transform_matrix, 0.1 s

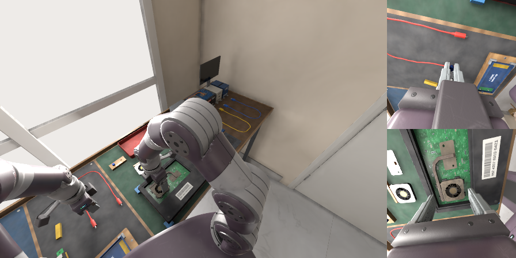R 342 -20 871, 0 0 -100, -92 -40 0, 78. L 344 229 886, 1 0 -100, -92 -40 -1, 11. Base. Camera 15 -34 1488, 64 -30 -71, -43 -91 0
right matrix: 0.396 -0.918 -0.004 0.342 -0.918 -0.396 0.001 -0.020 -0.003 0.003 -1.000 0.871; gripper: 0.078
left matrix: 0.402 -0.916 0.010 0.344 -0.916 -0.402 -0.001 0.229 0.005 -0.008 -1.000 0.886; gripper: 0.011
base: 0.000 0.000 0.000

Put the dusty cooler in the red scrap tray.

right matrix: 0.396 -0.918 -0.004 0.342 -0.918 -0.396 0.002 -0.019 -0.003 0.003 -1.000 0.857
left matrix: 0.402 -0.916 0.010 0.344 -0.916 -0.402 0.000 0.229 0.004 -0.009 -1.000 0.886; gripper: 0.000
